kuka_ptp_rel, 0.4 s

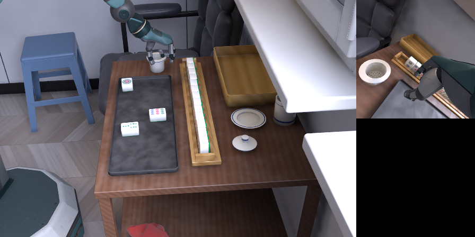R joints -25 66 91 -15 10, 608 277 91, -3 10 -99, 96 30 0, 31, tips 15 15 125, 15 79 126, 7 43 74. Torso joints 734. Camera 930 -972 779, -17 79 -59, 98 19 -3

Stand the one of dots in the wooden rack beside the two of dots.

PTP_REL {A1 1.27, A2 -1.42, A3 15.85, A4 -14.40, A5 -2.91}
GRIP(31.0)
